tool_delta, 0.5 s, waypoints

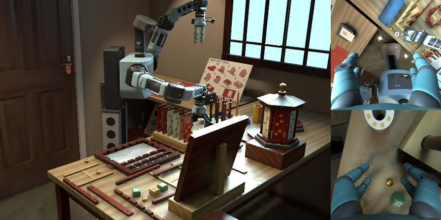R 208 745 2027, 0 100 1, 96 0 -30, 70, tips 18 -43 131, 19 43 131, -19 43 131, -19 -42 131. L 209 261 2240, 0 100 0, -14 0 -99, 112, tips 19 66 131, 19 -66 131, -19 -66 131, -19 66 131. Base. Camera 765, 0 30 95, 100 -2 0

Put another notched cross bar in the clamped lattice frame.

R485501451500500489464t500520500i500481500m500481500r500519500 L500500500500500500500 B500500500
